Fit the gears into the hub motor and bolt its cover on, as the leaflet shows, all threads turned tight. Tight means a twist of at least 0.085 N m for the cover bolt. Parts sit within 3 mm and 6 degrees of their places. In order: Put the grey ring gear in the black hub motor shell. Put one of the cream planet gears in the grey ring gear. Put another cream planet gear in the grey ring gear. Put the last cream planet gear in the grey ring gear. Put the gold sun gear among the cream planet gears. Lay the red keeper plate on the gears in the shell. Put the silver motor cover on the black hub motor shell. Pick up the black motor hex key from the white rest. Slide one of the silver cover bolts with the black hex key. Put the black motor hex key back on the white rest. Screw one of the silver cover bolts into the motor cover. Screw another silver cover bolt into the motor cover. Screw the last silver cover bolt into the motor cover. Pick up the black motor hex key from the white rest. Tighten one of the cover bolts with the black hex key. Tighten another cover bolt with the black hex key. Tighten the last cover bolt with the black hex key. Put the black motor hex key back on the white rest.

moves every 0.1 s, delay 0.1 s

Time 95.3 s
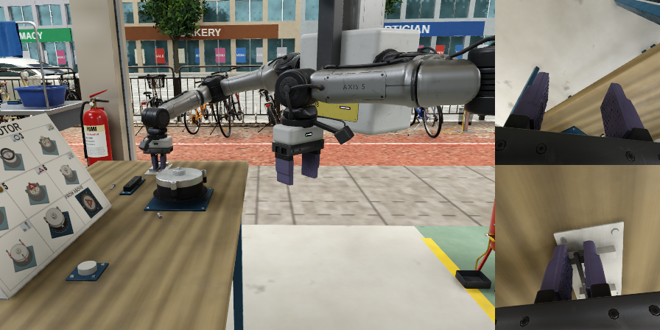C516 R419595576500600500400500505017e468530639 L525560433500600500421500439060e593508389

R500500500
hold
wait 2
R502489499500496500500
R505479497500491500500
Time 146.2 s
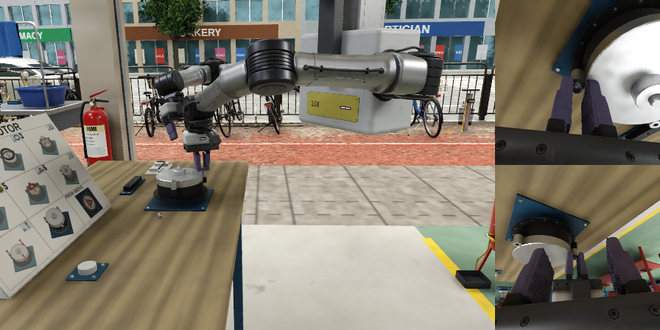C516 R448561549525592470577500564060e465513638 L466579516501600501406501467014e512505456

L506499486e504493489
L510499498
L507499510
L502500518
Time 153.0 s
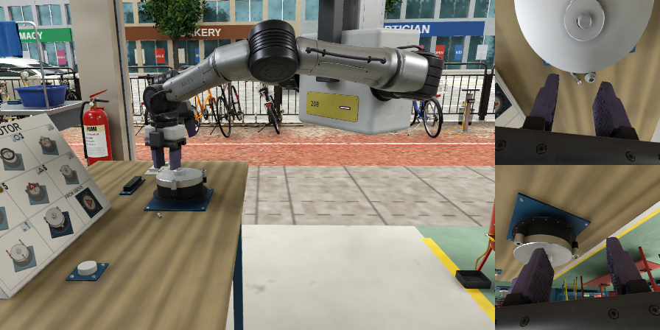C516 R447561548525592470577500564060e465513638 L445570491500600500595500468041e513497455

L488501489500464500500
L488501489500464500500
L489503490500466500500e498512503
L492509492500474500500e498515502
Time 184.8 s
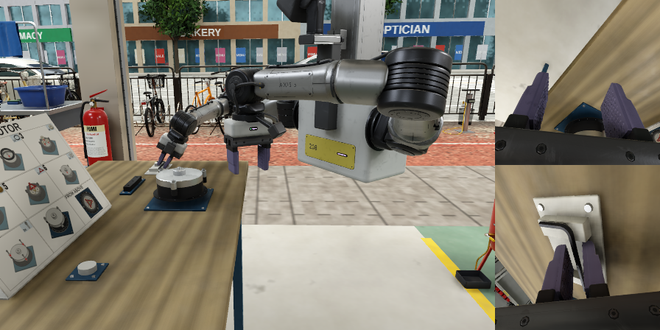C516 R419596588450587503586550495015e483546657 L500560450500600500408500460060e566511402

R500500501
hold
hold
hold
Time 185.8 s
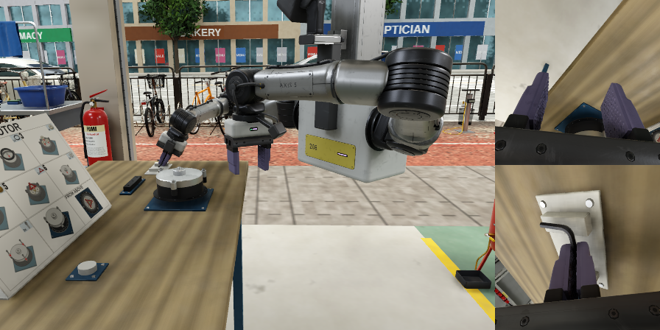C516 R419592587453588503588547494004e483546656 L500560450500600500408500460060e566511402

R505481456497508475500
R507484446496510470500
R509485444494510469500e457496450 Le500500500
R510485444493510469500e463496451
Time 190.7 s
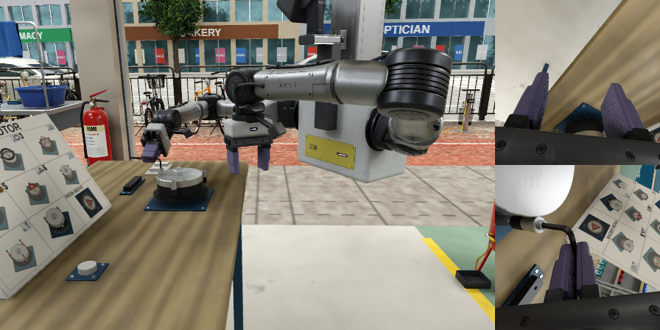C516 R425571518482549415490413452004e462547634 L500560450500600500408500460060e566511402

hold
R501503503501508500500
R501503505501515500500
R502503505501517500500
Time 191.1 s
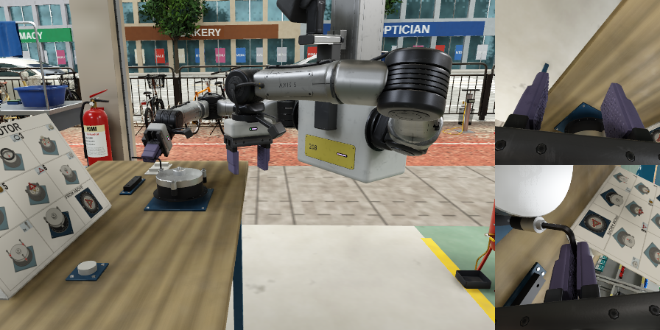C516 R425571519476549416487413453004e462547635 L499560450500600500408500460060e566511402

R502503505501515499500
R501502503501510499500
hold
hold
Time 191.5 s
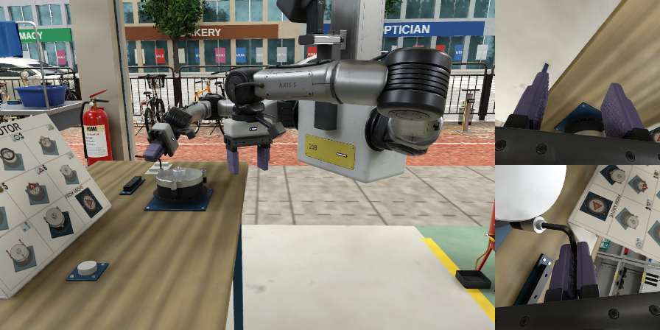C516 R425571520462550422479413455004e463548636 L500560450500600500408500460060e566511402

hold
R500502499500496500500e499495499
R500500497500491500500
R500497498501493500500
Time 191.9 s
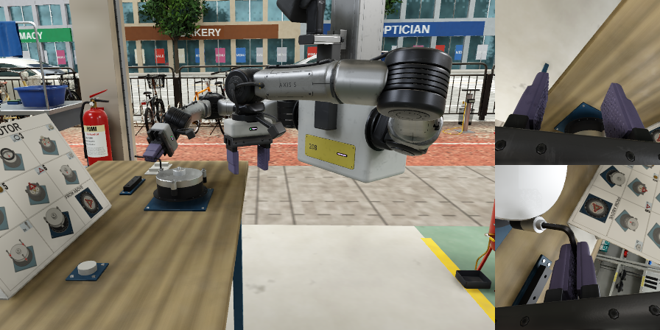C516 R425571520466549420481413455004e463547636 L499560450499600500408500460060e566511402

R501493499500496500500
R507490497500492500500
R514491494500485500500
R519494491500478500500
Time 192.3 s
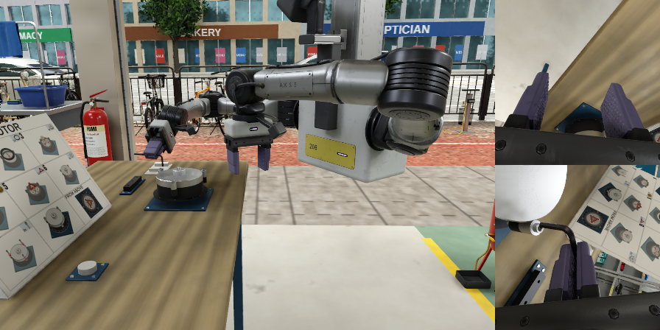C516 R427568519476550417487413452004e462545635 L500560450500600500408500460060e566511402

R523498490500473500500e495509491
R526500489500469500500e492514488
R529500488500466500500
R531498488500464500500
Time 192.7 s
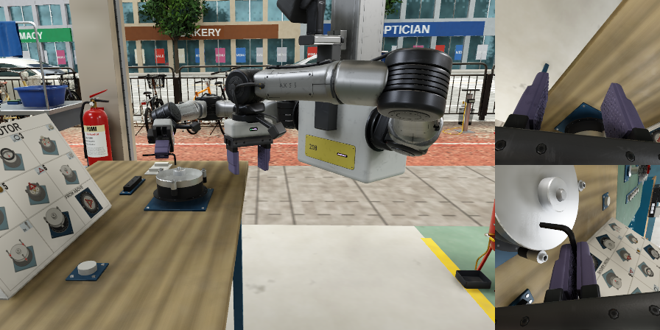C516 R438567514512550414507414450004e460548632 L500560450500600500408500460060e566511402

R531498490500463500500
R531499491499463500500
R531500491500464500500
R530500491500464500500e484503458
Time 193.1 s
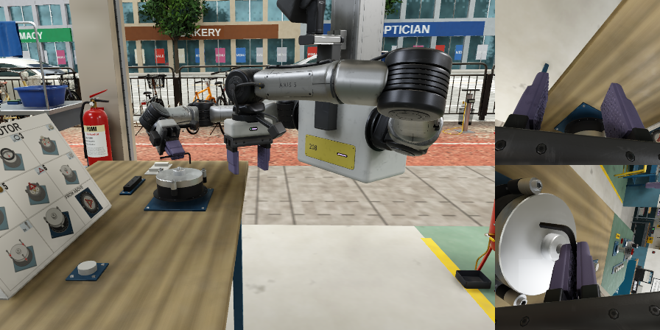C516 R451567510555550433532413462004e454553620 L500560450500600500408500460060e566511402

R528500492500464500500
R524502494500469500500
R518505496500477500500
R511506498501486500500
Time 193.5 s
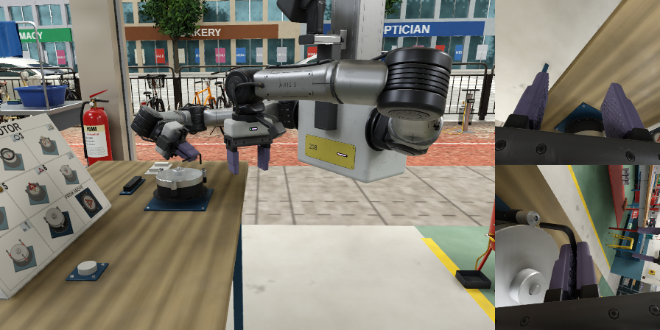C516 R462567507580550467546413482004e448555602 L500560450500600500408500460060e566511402

R505504500501494500500
hold
hold
hold
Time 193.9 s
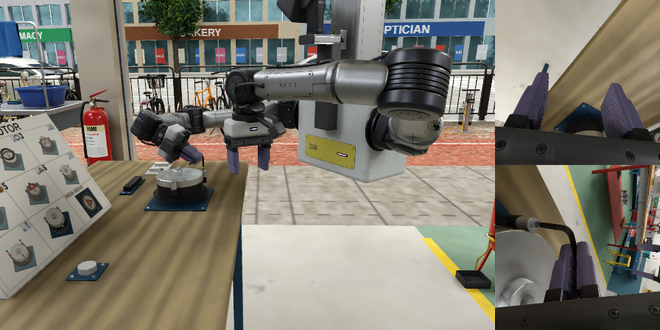C516 R465569507583550474548413485004e447556597 L500560450500600500408500460060e566511402

hold
R497500500499513501500
R493500501499525501500
R491500505500529500500e510496539
R491500505500529499500e512494540
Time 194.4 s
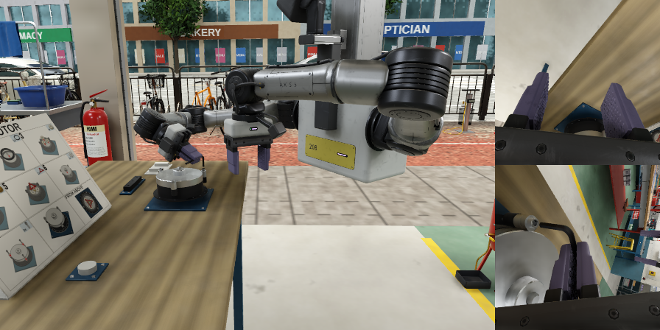C516 R463569507576551459545414477004e448556604 L500560450500600500409500460060e566511402

R492499505499528500500e513493537
R493499505499526500500e513492533
R496499504500517500500
hold
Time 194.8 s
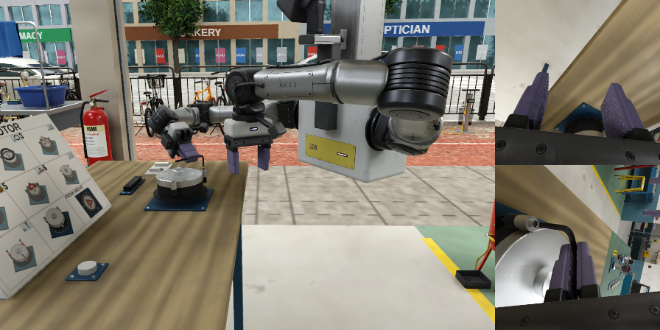C516 R460568509553550432532413461004e454553620 L500560450500600500409500460060e566511402

hold
hold
hold
hold
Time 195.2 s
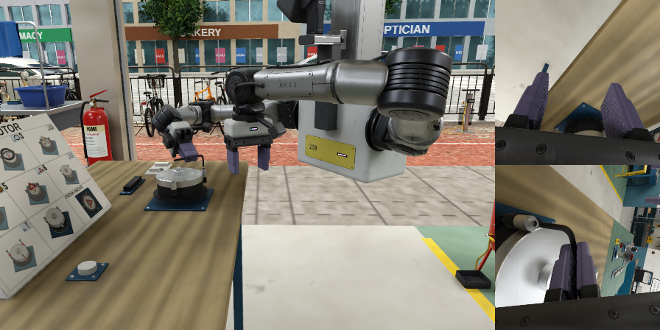C516 R459568509549550429530413460004e454552621 L500560450500600500409500460060e566511402

hold
hold
R500502500500501500500
R499504501500503500500
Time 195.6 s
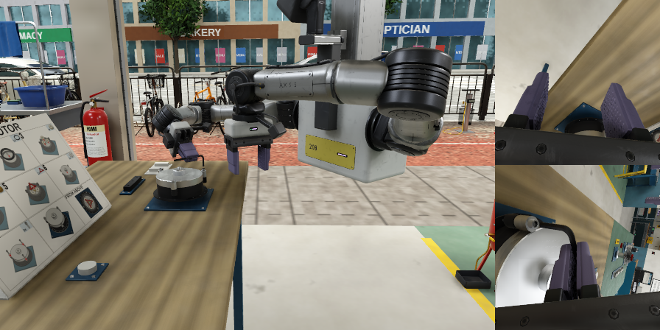C516 R459568509550550429530413460004e454552621 L500560450500600500408500460060e566511402

R499505501
R500505501
R500505500
R499505500500501500500
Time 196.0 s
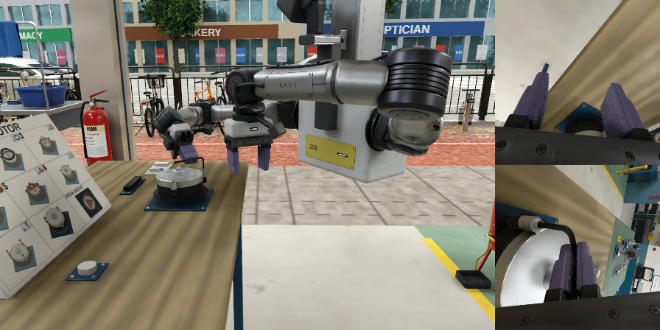C516 R459570509548550428529413459004e455553622 L500560450500600500408500460060e566511402

R498503501499506500500
R497502503499513500500
R497502504500516500500
R497502505501516501500
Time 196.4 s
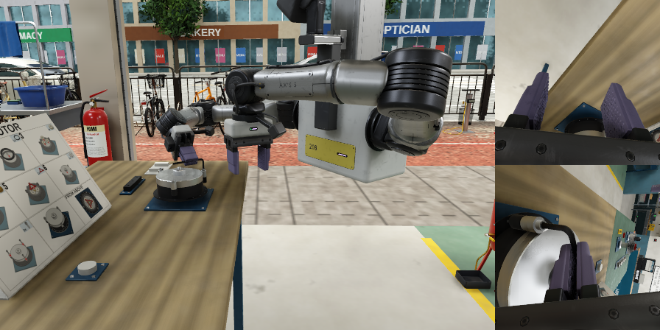C516 R459571510543549425525413458004e457553626 L500560450500600500408500460060e566511402

R497502505501516501500
R497502505500516501500
R498502505500516501500
R498502505501515500500
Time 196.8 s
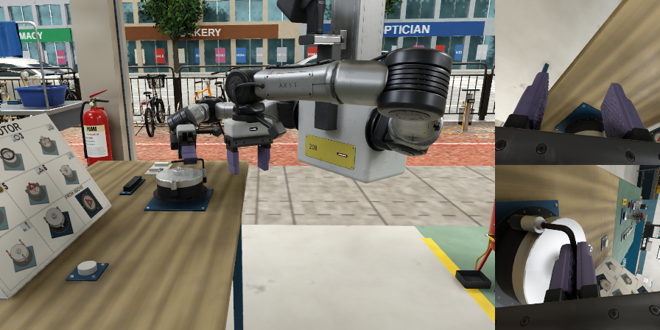C516 R458571512524549416514413453004e460550632 L500560450500600500408500460060e566511402

R499502503501510500500
hold
hold
hold
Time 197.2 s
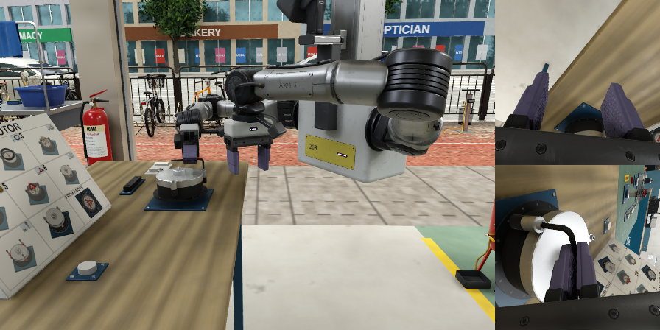C516 R457571513510549413506413451004e462548635 L500560450500600500409500460060e566511402

R499502502500506501500
R499502504500512501500
R499503504501514500500
R500503504501513500500
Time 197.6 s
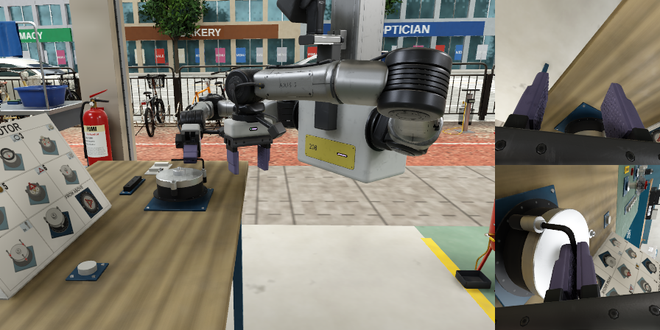C516 R457571514502549413503413451004e463548636 L500560450500600500408500460060e566511402

R500503504501514500500
R500503504501513500500
R500502503501509500500
hold
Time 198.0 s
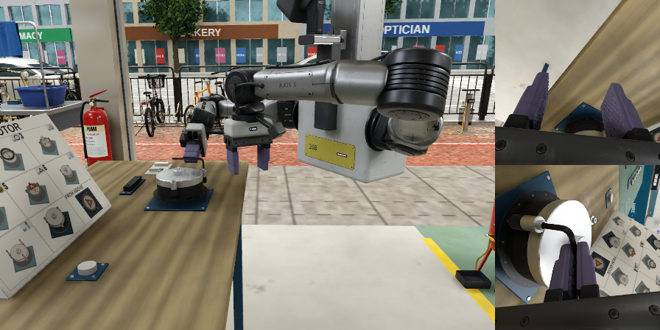C516 R457571516486549414494413452004e464548637 L499560450500600500408500460060e566511402

hold
hold
R500502499501496500500e499496500
R500500497501491500500e498494499
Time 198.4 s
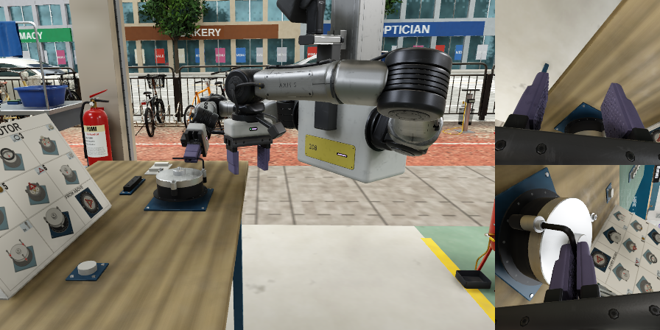C516 R457571516484549414493413452004e464548637 L500560450500600500408500460060e566511402

R500497498500493500500
R500493498500496500500
R499491493500492500500
R498491487500485500500
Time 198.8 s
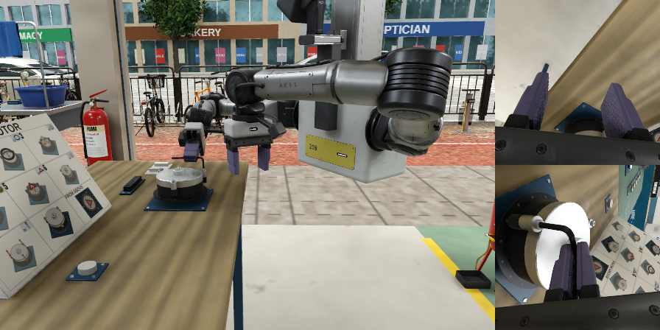C516 R457570515493550413497413451004e464547637 L500560450500600500408500460060e566511402

R497494481500479500500
R497497478500475500500e482515471 Le500499500
R497499476500472500500e480525462
R497500474500469500500
